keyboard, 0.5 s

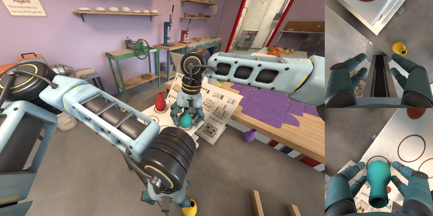R 91 310 307, 0 100 0, -100 0 10, 57, tips 18 -37 131, 19 36 131, -19 36 131, -19 -36 131. L 9 383 83, -1 100 0, 100 1 -10, 55, tips 18 35 131, 19 -36 131, -19 -36 131, -19 36 131. Base. Camera 554, 0 63 77, 100 0 0

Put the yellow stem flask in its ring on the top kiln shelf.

R> d3 r48 L> d37 f23 s3
